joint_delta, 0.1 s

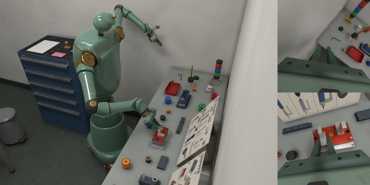R joints 49 49 -64 96 43 -63 -106, 587 -296 72, 66 -2 -75, -2 -100 0, 19. L joints 50 124 -63 136 68 -44 -100, 345 525 277, 60 26 -76, 41 -91 1, 19. Torso joints 358. Base. Camera 903 -1342 1157, -32 74 -59, 93 37 -4

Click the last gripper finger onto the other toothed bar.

R501501501502501498500512 L500499500500499499501500 B500500500
